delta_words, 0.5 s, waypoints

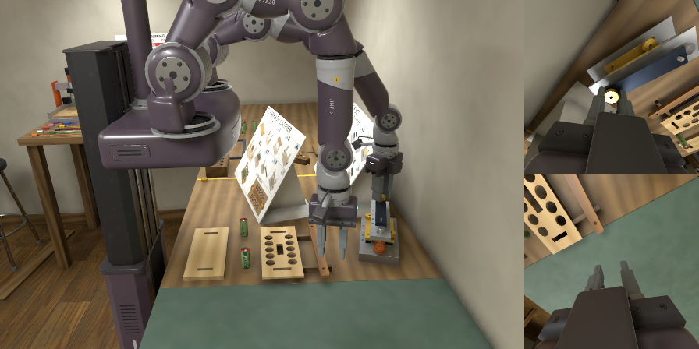R 133 497 752, 1 100 0, 97 0 -25, 33. L 318 510 1044, 0 100 0, -84 0 -55, 24. Base. Camera 1488, -1 39 92, 100 3 0

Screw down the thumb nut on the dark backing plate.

R right 0 L right 0 tipaway 0 open 14 B500500500
